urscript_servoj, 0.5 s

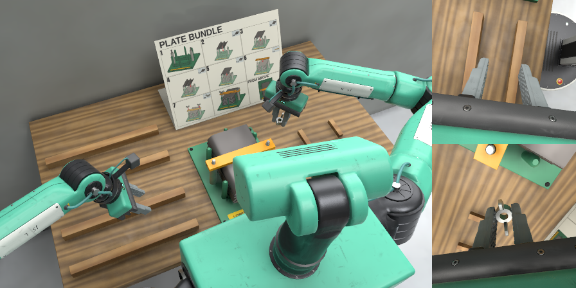R joints 74 61 -73 121 -95 96 -65, 487 -283 158, 0 1 -100, 83 56 0, 20. L joints 101 68 -106 137 -78 56 -28, 389 174 182, -2 -50 -87, -100 4 0, 41. Torso joints 624. Base. Camera -77 217 1100, 50 -26 -83, -42 -91 3
servoj([1.2883, 1.0586, -1.2794, 2.1098, -1.6646, 1.6701, -1.1365]) # right
rq_move(209) # right
servoj([1.7544, 1.1851, -1.8452, 2.3917, -1.3626, 0.9738, -0.4943]) # left
rq_move(161) # left
set_torso([0.624])
set_base([0.000, 0.000, 0.0000])

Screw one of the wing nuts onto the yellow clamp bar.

servoj([1.3263, 0.9755, -1.2989, 2.1984, -1.6324, 1.6979, -1.1852]) # right
rq_move(255) # right
servoj([1.7536, 1.1852, -1.8459, 2.3922, -1.3643, 0.9727, -0.4940]) # left
set_base([0.000, 0.000, 0.0002])
